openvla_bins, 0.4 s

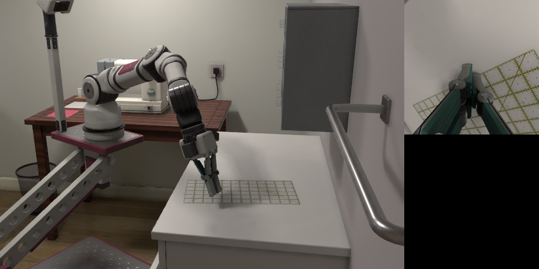R 28 141 1126, 31 95 6, -74 20 64, 0. Camera 1375, -1 -95 -31

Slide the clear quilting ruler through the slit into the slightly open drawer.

142 124 158 128 119 125 1
